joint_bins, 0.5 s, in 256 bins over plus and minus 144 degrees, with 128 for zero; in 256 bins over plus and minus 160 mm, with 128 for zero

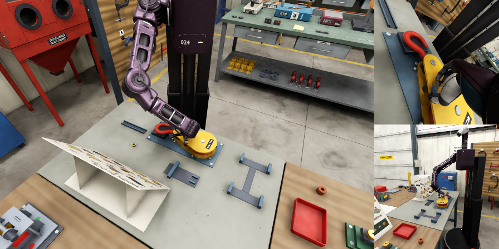R joints 60 13 -116 76 102 -69 -122, 299 -29 62, 0 0 -100, -100 -2 0, 8, tips 14 24 90, 16 52 91, 5 37 62, -8 34 55, -18 33 50. Torso joints 908. Base. Camera 918 -58 787, -70 4 -71, 4 100 2

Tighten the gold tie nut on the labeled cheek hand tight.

123 141 135 137 127 148 157 0 129 137 123 130 119 123 128 128 124 128 128 125 128 128 125 128 128 128 128
